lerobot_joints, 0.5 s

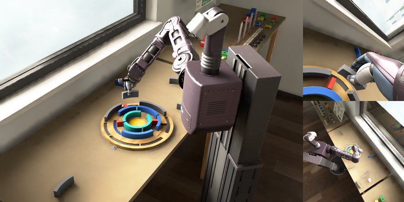R joints 49 105 -89 128 35 -74 130, 249 -490 901, 2 -1 -100, 11 -99 1, 9, tips 13 28 104, 20 49 106, 5 50 105, -8 34 53, -16 30 49. Torso joints 695. Base. Camera 483 947 1847, -20 -80 -56, -98 22 3
{"j1.pos": 49.2, "j2.pos": 104.6, "j3.pos": -89.1, "j4.pos": 128.0, "j5.pos": 35.4, "j6.pos": -74.0, "j7.pos": 130.4, "grip.pos": 11, "thumb_x.pos": 12.7, "thumb_y.pos": 28.0, "thumb_z.pos": 104.2, "index_x.pos": 19.9, "index_y.pos": 49.3, "index_z.pos": 105.5, "middle_x.pos": 4.9, "middle_y.pos": 49.8, "middle_z.pos": 104.7, "ring_x.pos": -8.4, "ring_y.pos": 33.8, "ring_z.pos": 52.6, "little_x.pos": -16.2, "little_y.pos": 29.7, "little_z.pos": 48.7, "t1.pos": 695.2, "forward.pos": 0.0, "left.pos": 0.0, "turn_left.pos": 0.0}

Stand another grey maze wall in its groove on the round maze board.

{"j1.pos": 48.5, "j2.pos": 102.9, "j3.pos": -90.1, "j4.pos": 127.1, "j5.pos": 33.9, "j6.pos": -73.5, "j7.pos": 131.8, "grip.pos": 0, "thumb_x.pos": 14.6, "thumb_y.pos": 42.7, "thumb_z.pos": 98.5, "index_x.pos": 19.0, "index_y.pos": 41.4, "index_z.pos": 102.7, "middle_x.pos": 5.4, "middle_y.pos": 44.3, "middle_z.pos": 102.5, "ring_x.pos": -8.6, "ring_y.pos": 33.9, "ring_z.pos": 52.0, "little_x.pos": -15.5, "little_y.pos": 29.7, "little_z.pos": 48.9, "t1.pos": 695.2, "forward.pos": 0.0, "left.pos": 0.4, "turn_left.pos": 0.0}
